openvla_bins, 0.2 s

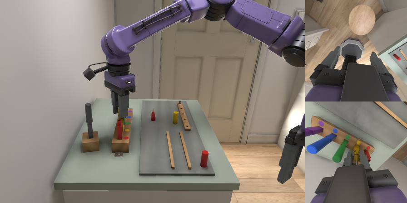R -100 30 721, -3 92 40, 65 32 -69, 25. L 250 137 343, -3 92 40, -58 -34 74, 94. Camera 421, 3 -92 -40

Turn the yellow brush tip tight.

128 128 128 128 127 128 59 128 128 128 128 128 128 255
